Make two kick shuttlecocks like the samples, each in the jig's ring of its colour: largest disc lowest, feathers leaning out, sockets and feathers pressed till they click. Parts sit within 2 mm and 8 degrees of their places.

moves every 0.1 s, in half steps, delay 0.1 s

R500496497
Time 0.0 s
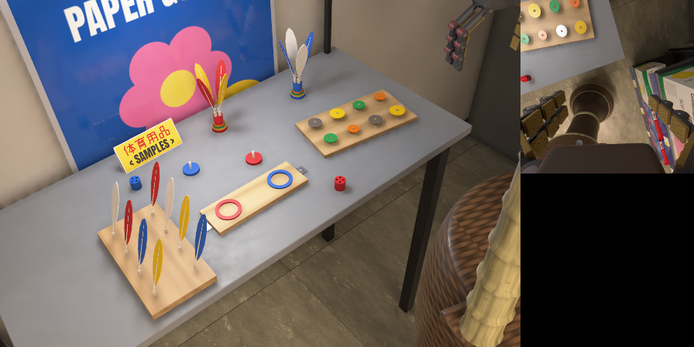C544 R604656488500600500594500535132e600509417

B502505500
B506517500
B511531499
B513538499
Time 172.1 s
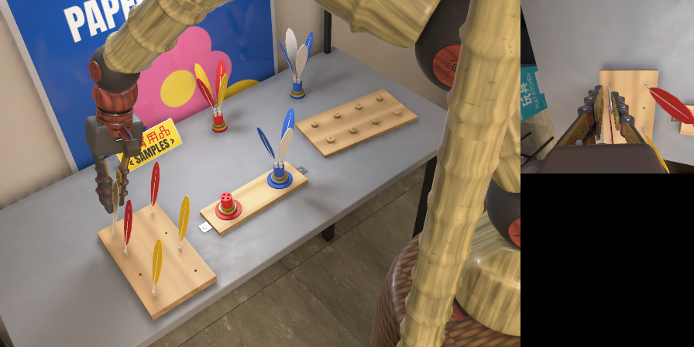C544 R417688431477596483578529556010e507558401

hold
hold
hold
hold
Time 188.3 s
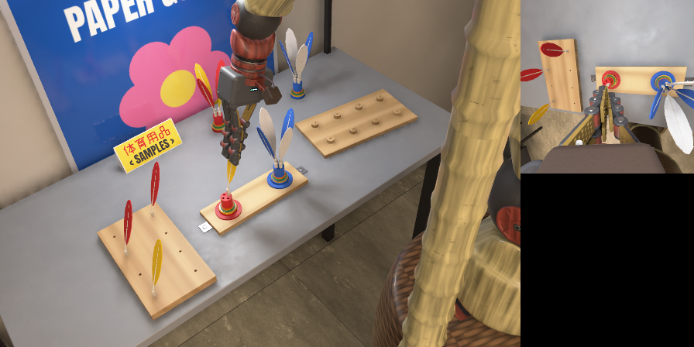C544 R476678449477596482576529559000e542537404

R503508497
R503512497
R503516497
R503520497
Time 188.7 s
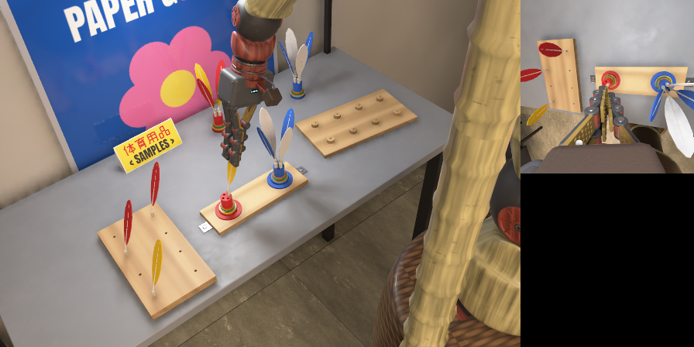C544 R476679449477596482575530559000e542538405

R501498499
hold
hold
hold
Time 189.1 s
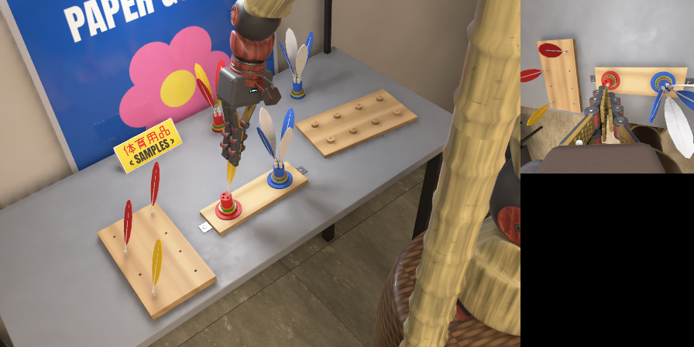C544 R476679449477596482576529558000e542538405

R504498496
hold
R503498497500500500510
R503498497500500500509
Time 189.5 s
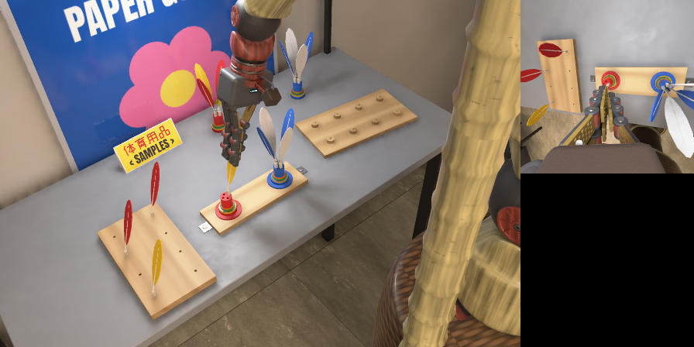C544 R476679449477596482576529559000e542538404

hold
hold
hold
hold
hold
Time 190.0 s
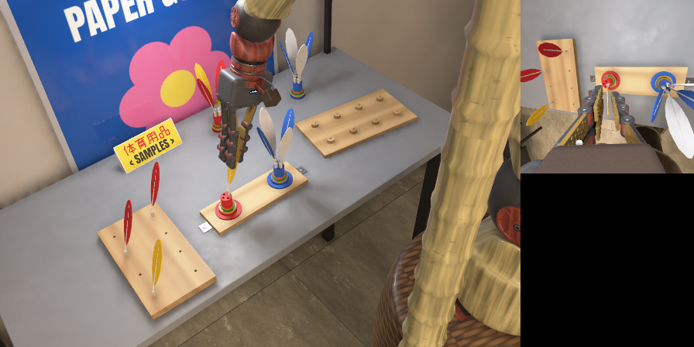C544 R476679449477596482576529559016e542538404

hold
hold
hold
R506488500500500500507
R508476503
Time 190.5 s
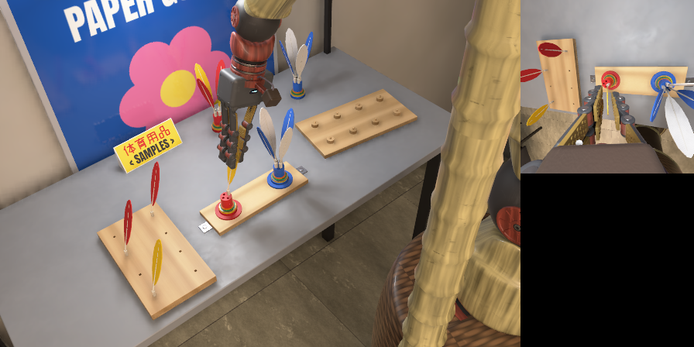C544 R476679448477596482576529559015e542538404

R513454507
R514438512
R511426517
R501426521
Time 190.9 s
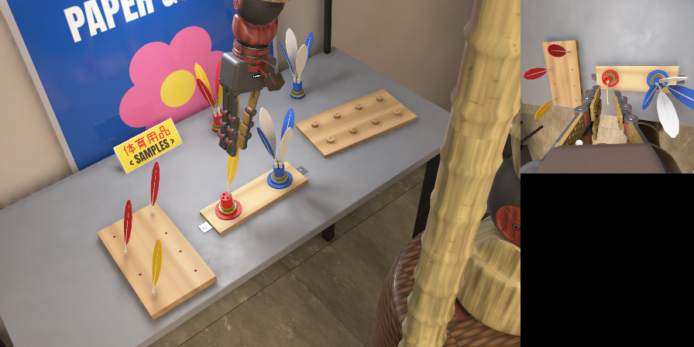C544 R478670450477596482576529558022e545535402

R473446518
R443470511500502500500
R411504495
R389522483500502500500
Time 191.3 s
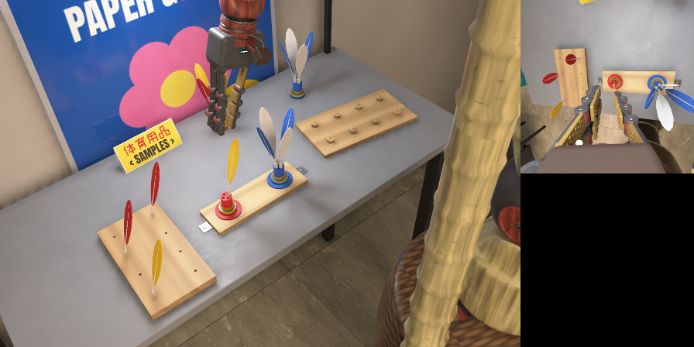C544 R471661454477596482576529558022e545533401

R382536473
R386536472500502503500
R403534475
R425530478500502503500
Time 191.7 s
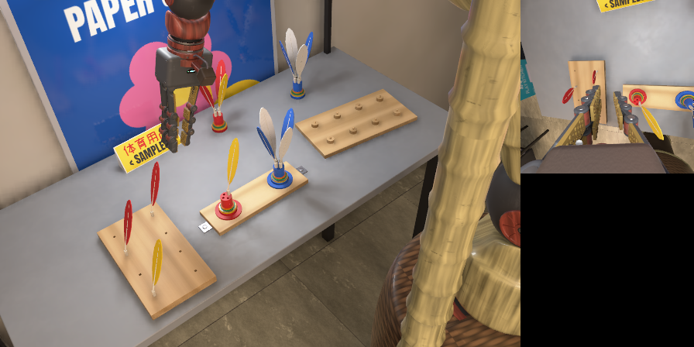C544 R447668449478596482577529557022e531540404

R455524485
R477516491
R494506497
R501500499
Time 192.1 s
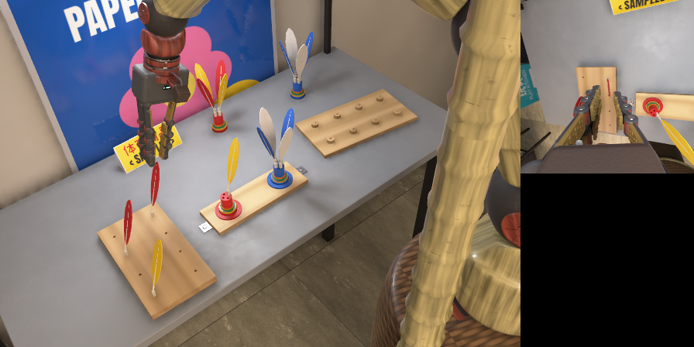C544 R438673447477596482577529557022e523546405

hold
hold
hold
R500504497
R499512496
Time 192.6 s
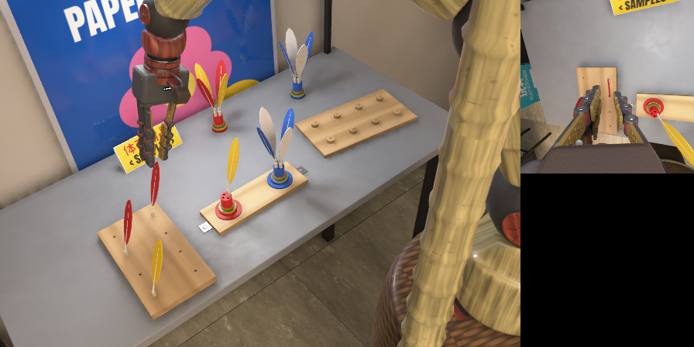C544 R438674447477596482577529557022e523546405

R496528493
R492542491
R489550489
R489548489501502501478
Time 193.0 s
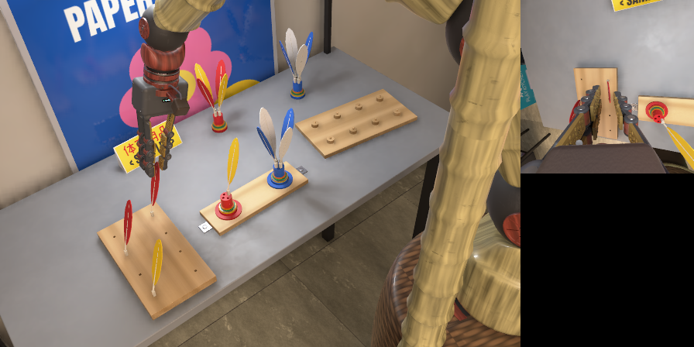C544 R437681446477596482577529557022e521549406

R493536490
R496522493
R500508497
hold
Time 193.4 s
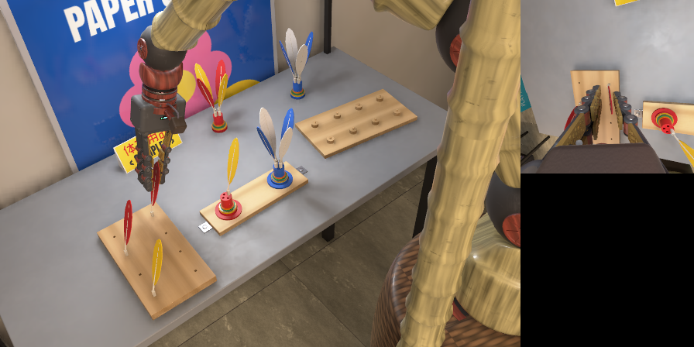C544 R434688444476596483577529556019e517553407

hold
hold
hold
R501492499
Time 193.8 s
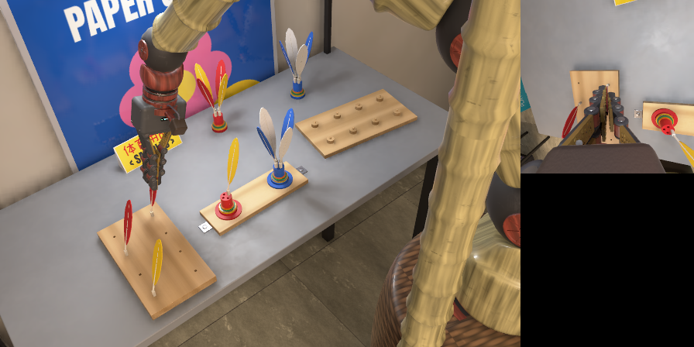C544 R435688444476596483577529556001e517554407

R501486499
R503476497
R504470499
R504466499
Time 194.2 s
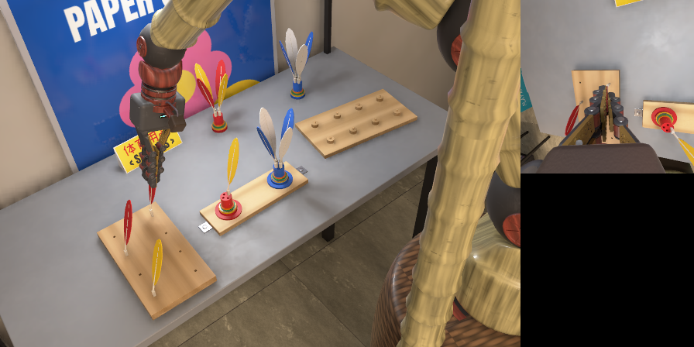C544 R434686444476596483577529556000e517553407

R503466500
R501472499
R501480499
hold
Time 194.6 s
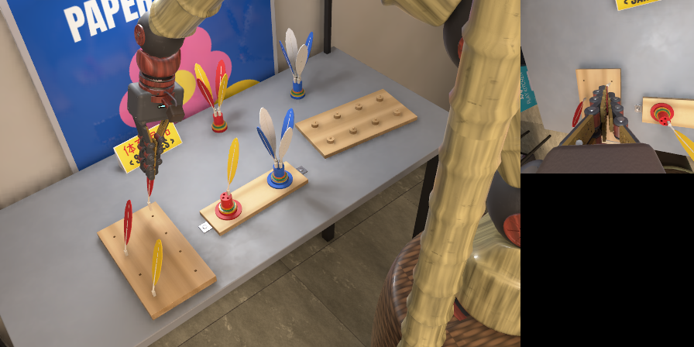C544 R435680444476596483577529556000e519550406

hold
hold
R511494497500508500500
R521490496500518500500
R535484493501534501500
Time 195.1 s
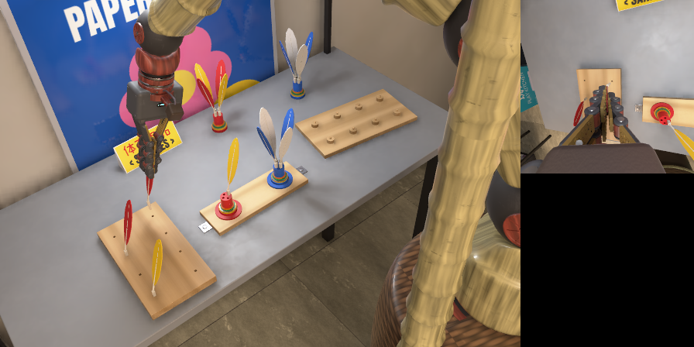C544 R435680444476596483578529555000e520549405

R548480489500550500500
R562476487500566500500
R569474485500574500500
R575474485500578500500
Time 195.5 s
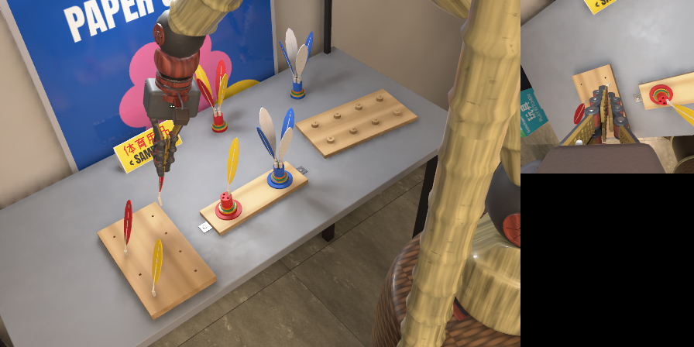C544 R443677443472596492592529527000e528542400

R575476485499580499500
R574474487499578499500
R571474487499576499500
R568478487500574500500
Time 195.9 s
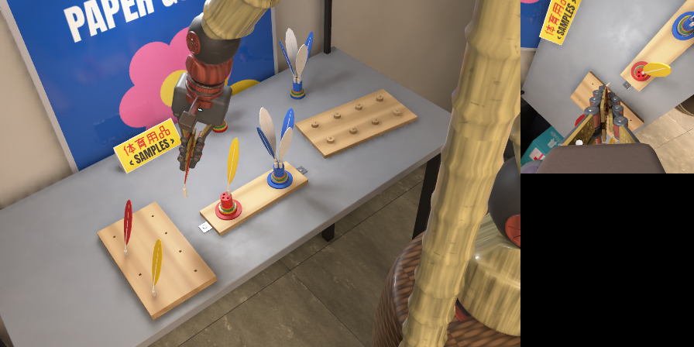C544 R458672440471595508592530476000e539532391

R565480487500572500500
R558486488500562500500
R548494492500552497500
R534504495500536497500
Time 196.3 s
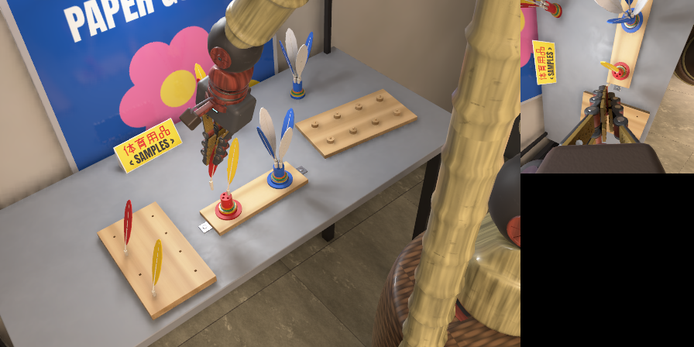C544 R470669437477595520570531436000e547526383

R518508499499520499500
R510506499500508500500
hold
R503496497
